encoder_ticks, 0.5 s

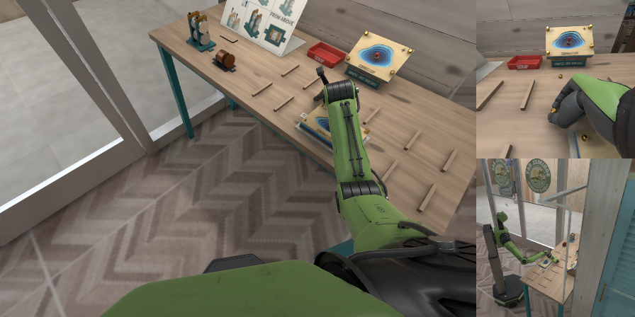R joints 29 25 81 -68 78, 670 -397 13, 54 20 -82, 34 -94 0, 3, tips 17 33 123, 16 59 124, 6 44 66, -10 41 58. Torso joints 659. Base. Head -8 58. Camera 118 -10 540, 53 -7 -85, -14 -99 0
2378,2330,2975,1279,2940,3,17,33,123,16,59,124,6,44,66,-10,41,58,659,0,0,2048,1956,2707

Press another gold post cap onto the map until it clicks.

2384,2333,2990,1258,2938,0,16,38,122,17,55,123,6,45,64,-10,42,57,659,0,0,2048,1956,2707
